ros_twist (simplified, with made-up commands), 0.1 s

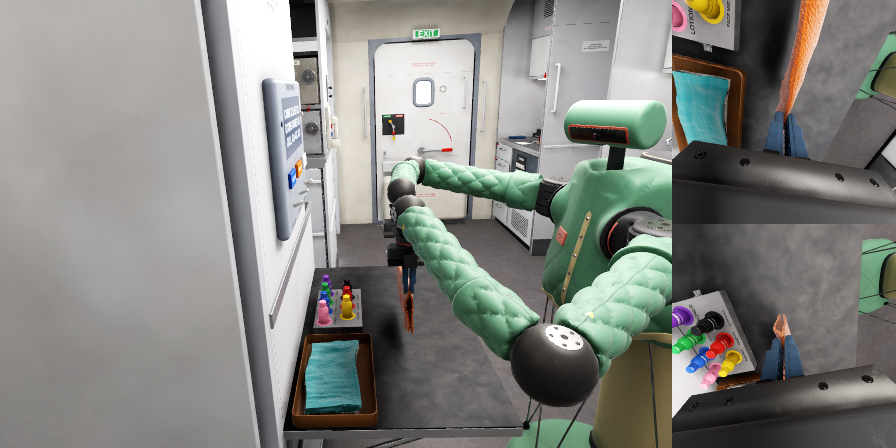R 625 -79 182, 0 0 -100, -100 1 0, 4. L 633 134 183, 0 0 -100, -100 1 0, 5. Base. Camera 776 1134 694, 4 -95 -31, -100 -2 -5

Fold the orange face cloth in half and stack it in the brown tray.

right_twist: {linear: {x: 0.000, y: 0.000, z: 0.000}, angular: {x: 0.00, y: 0.00, z: 0.00}}
right_gripper: {position: 0.002}
left_twist: {linear: {x: 0.000, y: 0.000, z: 0.000}, angular: {x: 0.00, y: 0.00, z: 0.00}}
left_gripper: {position: 0.003}
cmd_vel: {linear: {x: 0.000, y: 0.000}, angular: {z: 0.00}}
